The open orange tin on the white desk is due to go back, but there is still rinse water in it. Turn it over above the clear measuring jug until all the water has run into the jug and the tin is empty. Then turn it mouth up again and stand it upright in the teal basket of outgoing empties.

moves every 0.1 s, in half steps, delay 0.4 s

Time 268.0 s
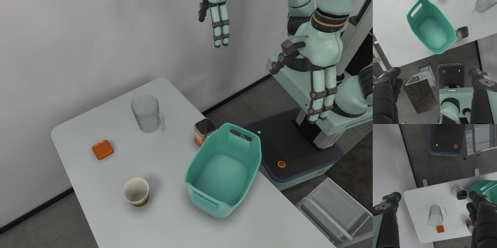C552 R520616453500600500535500406152t500408677i515590678m485590678e586563511 L569606361500600500465500594152t500592677i515409678m485409678e653557382

hold
R499504497498502499500t500504500i500497500m500497500
R497510490498506499500t500507500i500493500m500493500
R497520481495514496500t500510500i500490500m500490500
R493532469492522493500t500510500i500489500m500489500
R490542460488528491500t500509500i500490500m500490500
R488548454487530489500t500507500i500490500m500490500
R487550452487532489500t500506499i500490499m500490499
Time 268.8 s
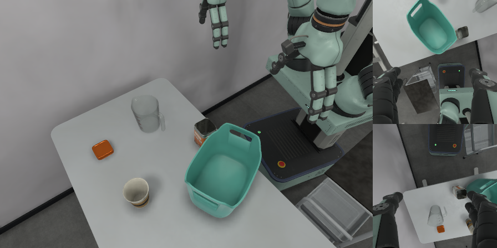C552 R520618451501600498530498405145t500415677i515583679m485583679e585564510 L569606361500600500465500594152t500592677i515409678m485409678e653557382

R485550451488534487500t500506499i500490499m500490499
R485550451488534487500t500507500i500489500m500489500
R487552452486532486500t500508500i500495500m500495500
R487554452487532484500t500508500i500496500m500496500
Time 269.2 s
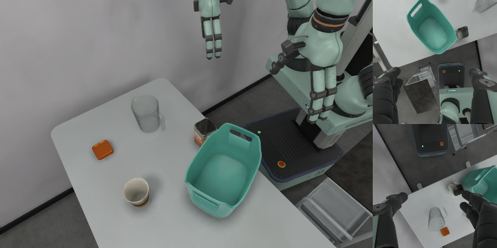C552 R518628442508599490509489401123t500425677i515570678m485570678e579568507 L569606361500600500465500594152t500592677i515409678m485409678e653557382

R486552454490532483500t500501500i500499500m500499500
R486554454490532483500t500503501i500493500m500493500
R488554454490532483500t500498500i500499500m500499500
R488554454490532481500t500503500
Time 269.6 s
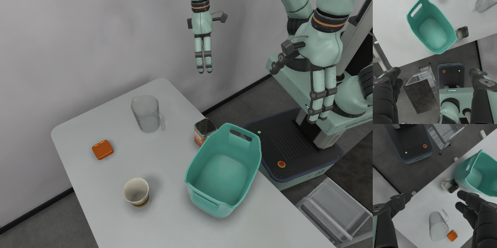C552 R515638431515597479483481403105t500434677i515561678m485561678e573574503 L569606361500600500465500594152t500592677i515409678m485409678e653557382

R487554456491530479500t500504500i500499500m500499500
R489558457491530479500t500504500i500501500m500501500
R491558458491530479500
R493558458492530477500
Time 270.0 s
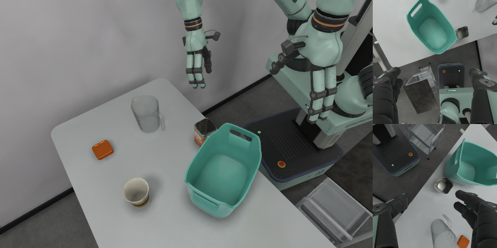C552 R512651420522592467456480413101t500436677i515559678m485559678e567581499 L569606361500600500465500594152t500592677i515409678m485409678e653557382

R492560460494528476500
R495562464494528476500
R498564467494528476500
R502558473495526479500
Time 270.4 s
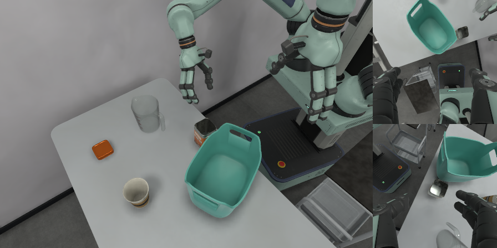C552 R511662412528587459437484424098t500439677i515559678m485559678e560590495 L569606361500600500465500594152t500592677i515409678m485409678e653557382

R504550480497520481500
R503536486497514486500
R504524491499510491500
R502512494500506496500
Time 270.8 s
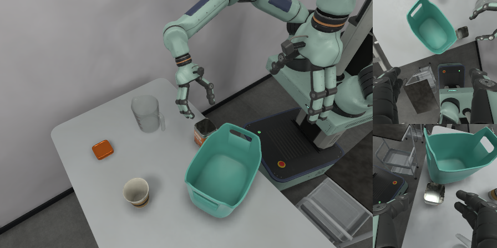C552 R511676404534579449421496439098t500439677i515559678m485559678e555599492 L569606361500600500465500594152t500592677i515409678m485409678e653557382

R501504498
hold
hold
hold
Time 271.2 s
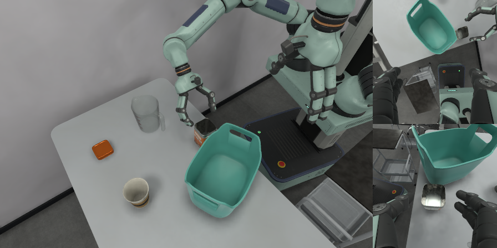C552 R511680402536577447417500444098t500439677i515559678m485559678e553602492 L569606361500600500465500594152t500592677i515409678m485409678e653557382

R505508498t500502500i500498500m500498500
R509520495t500503500i500497500m500497500
R511538487t500511500i500491500m500491500
R513552484t500501500i500498500m500498500
R514558482t500502500i500496500m500496500
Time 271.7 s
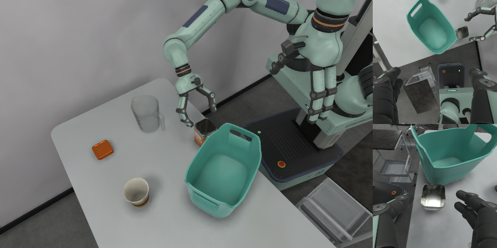C552 R511681402536577446417500445098t500439677i515559678m485559678e553602492 L569606361500600500465500594152t500592677i515409678m485409678e653557382

R512552485t500501500i500495500m500495500
R509538488t500506500i500491500m500491500
R505524493t500509500i500489500m500489500
R501510496t500511500i500489500m500489500
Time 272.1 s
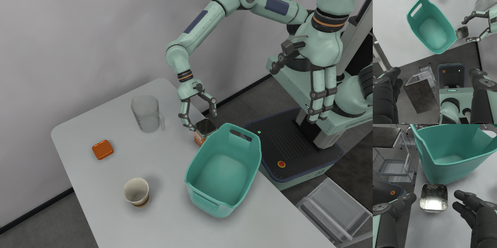C552 R514691399536577447417500444088t500444677i515554678m485554678e552606490 L569606361500600500465500594152t500592677i515409678m485409678e653557382

Rt500511500i500495500m500495500
Rt500503499
Rt500512498i500491499m500491499
Rt500521496i500483497m500483497
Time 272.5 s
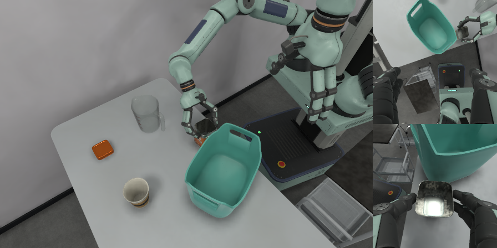C552 R515697397536577447417500444072t500450677i515545678m485545678e551608489 L569606361500600500465500594152t500592677i515409678m485409678e653557382

R500492500t500525495i500481496m500480496
R500480500t500526494i500480496m500479496
R500456500i500480496
R499428502
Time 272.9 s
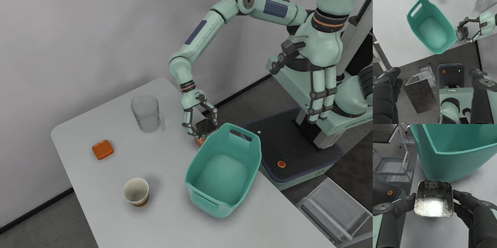C552 R515697397536577446417500444069t500453677i515543678m485544678e551608489 L569606361500600500465500594152t500592677i515409678m485409678e653557382

R497406501
R497396501
R492394503500498500500
R486392509
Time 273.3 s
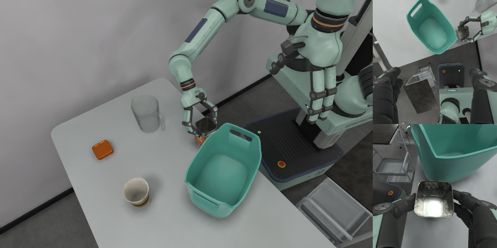C552 R515691397535577447417500445067t500453677i515543678m485543678e553604490 L569606361500600500465500594152t500592677i515409678m485409678e653557382

R474398516
R461404523
R455424527
R455448527500502500500
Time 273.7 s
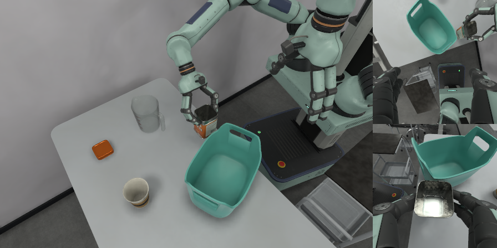C552 R514670398536577447417500444067t500453676i515543678m485543678e556597490 L569606361500600500465500594152t500592677i515409678m485409678e653557382

R456464525
R453470527499504502500
R441474535502512507500
R426474546504520512500
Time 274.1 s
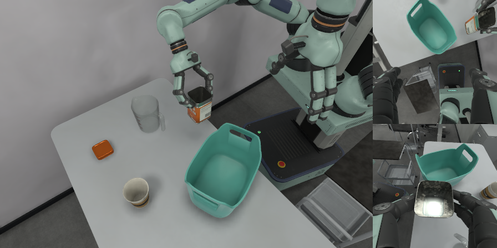C552 R506651403535577447417500444067t500453676i515543678m485543678e555601489 L569606361500600500465500594152t500592677i515409678m485409678e653557382

R417482553505524519500
R415492552508526523500
R418498549510528523500
R421504546512530524500
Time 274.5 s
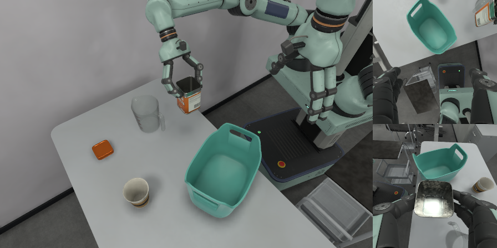C552 R494645409529579445414497450067t500453676i515543678m485543678e551610486 L569606361500600500465500594152t500592677i515409678m485409678e653557382

R423510543513530527500
R429514539513528527500
R432518536516528526500
R434522532516528524500
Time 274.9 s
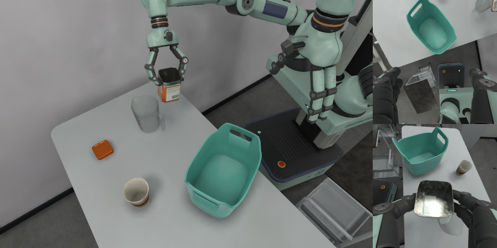C552 R476645420507585447407486466067t500453676i515543678m485543678e552605492 L569606361500600500465500594152t500592677i515409678m485409678e653557382

R437528529519526523500
R440532528521526523500
R441538524521526523500
R447542520522526521500
